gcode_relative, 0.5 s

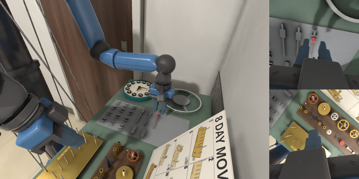R 346 -220 189, 34 31 -89, 67 -74 0, 0. L 514 105 50, 0 0 -100, 99 -14 0, 24. Base. Camera 544 -371 477, -25 79 -56, 96 29 -2

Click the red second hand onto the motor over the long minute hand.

T2 G91 G1 X-0.8 Y0.5 Z-16.7 A0.0 B0.0 C-0.4 S24.4
